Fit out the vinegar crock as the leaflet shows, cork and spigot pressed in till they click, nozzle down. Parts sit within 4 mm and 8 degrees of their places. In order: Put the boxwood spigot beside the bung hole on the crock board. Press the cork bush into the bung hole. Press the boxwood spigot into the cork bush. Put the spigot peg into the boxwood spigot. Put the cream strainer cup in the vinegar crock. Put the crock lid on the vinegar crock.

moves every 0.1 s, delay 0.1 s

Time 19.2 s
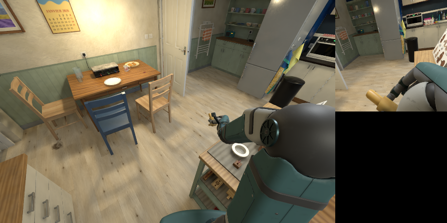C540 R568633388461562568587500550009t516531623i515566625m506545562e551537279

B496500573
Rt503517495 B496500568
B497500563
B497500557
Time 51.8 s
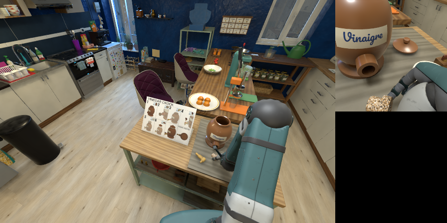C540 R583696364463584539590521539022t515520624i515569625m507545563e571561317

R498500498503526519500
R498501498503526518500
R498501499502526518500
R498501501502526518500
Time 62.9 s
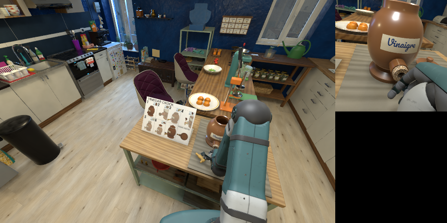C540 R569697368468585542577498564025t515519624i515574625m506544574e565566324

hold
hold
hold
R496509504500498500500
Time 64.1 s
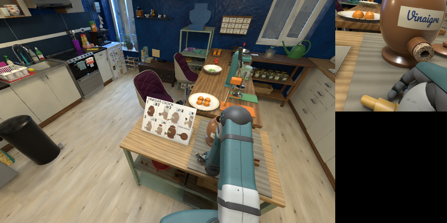C540 R562711374463584539575502566025t515519624i515574625m506544574e562580334

hold
Rt500505500i500496500
hold
hold
Rt500504500i500497500
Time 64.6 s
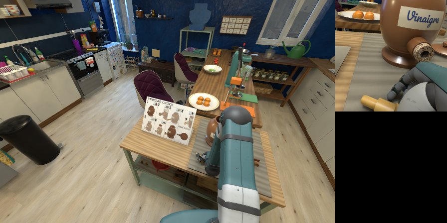C540 R562711374463584539575502566019t515523624i516572625m506544574e562580334

Ri500497500
Rt500503500i500497500
Rt500503500i500497500
Rt499504500i499497500
Ri499497500
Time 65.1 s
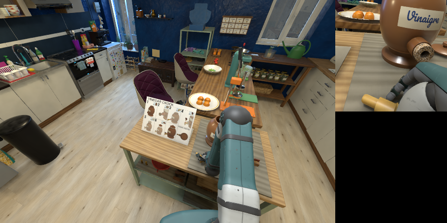C540 R562711374463584539575502566014t516527624i516568625m506544574e562580334

Rt500504500i500496500
Rt500499500i500498500
Rt501506498i501494498m500500499
Rt501513496i502487496m500500497
Rt502520493i503482494
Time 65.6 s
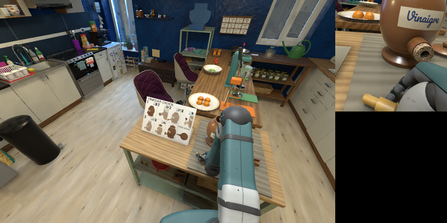C540 R562711374463584539575502566011t515529624i515566625m506544574e562580334

Rm500500497
Rm500500497
Rt502517495m500500497
Rm500500497
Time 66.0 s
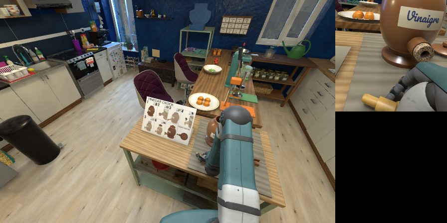C540 R562711374463584539575502566009t515531623i516565625m506544570e562580334

Rm500500497
R500495500
R500486500m500500497
R502477498500503503500
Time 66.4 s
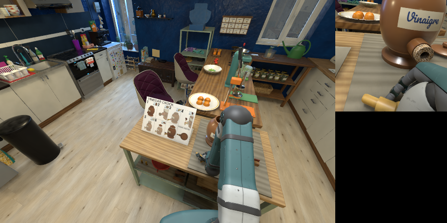C540 R562710374463584539575502566009t515531624i516565625m506544566e562579333

R505472494499508507500m500500497
R509474490497515514500
R514481486496523520500
R517488483495529523500
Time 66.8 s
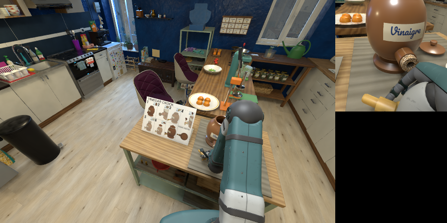C540 R565699371458580544583515553009t515531624i516565625m506544563e562569327

R518493482495531524500
R518496482495532523500
R518497483495532522500
R519497488495532520500
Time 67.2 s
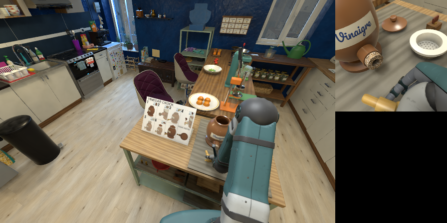C540 R570696365455570556589543518009t515531624i516565625m506544563e565562320

R521497494495532519500
R521497504496527515500
R518498516497516509500
R513499520
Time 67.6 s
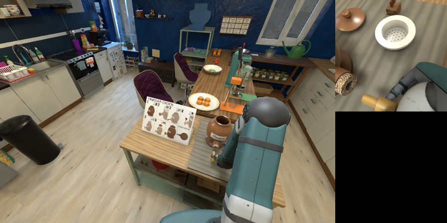C540 R579695365466562571572566476009t515531624i516565625m506544563e567558316

R507500512
R503500503500500500500
Rt503518495m500501500
hold
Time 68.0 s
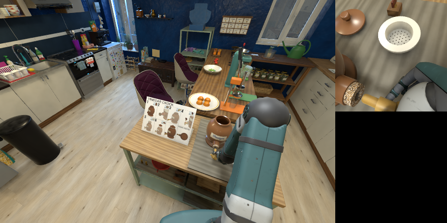C540 R582695369467563571570566474009t515531624i516565625m506544563e568559316

hold
R501500500499499500500
R501500501
R501499503
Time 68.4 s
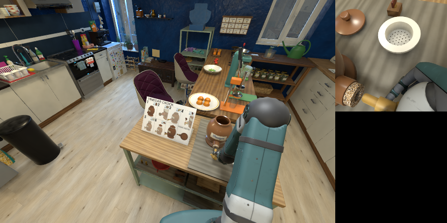C540 R582695369467563570570566474009t516531624i516565625m506545563e568559316

R501500505
R502500505
R502500505
R502500505
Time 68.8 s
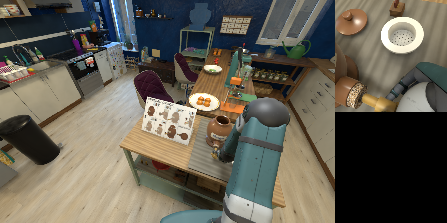C540 R583695371467563570570566474009t516531624i516565625m506545563e568559316

R502500505
R502500505
R502500505
R502500505
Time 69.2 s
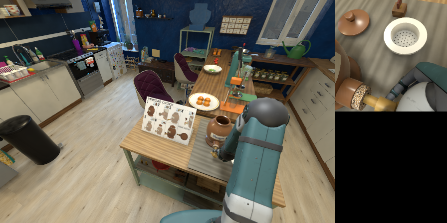C540 R583695373467563570570566474009t516531624i516565625m506545563e568560317

R502499505
R502499505
R502500505
R502500505
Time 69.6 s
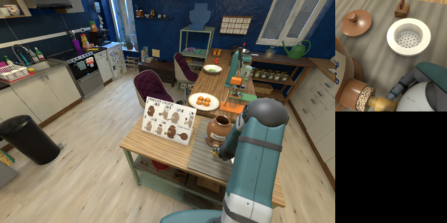C540 R584695375467563570570566474009t516531624i516565625m506545563e569560317

R503500505
R503499505
R502500505
R502500505
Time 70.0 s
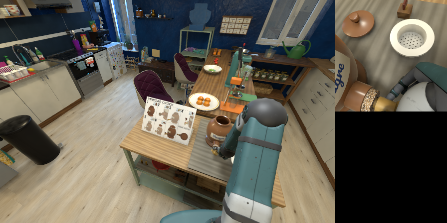C540 R585695377467563570570566474009t516531624i516565625m506545563e569561318

R502500504
hold
Rt505518494i502483495
hold
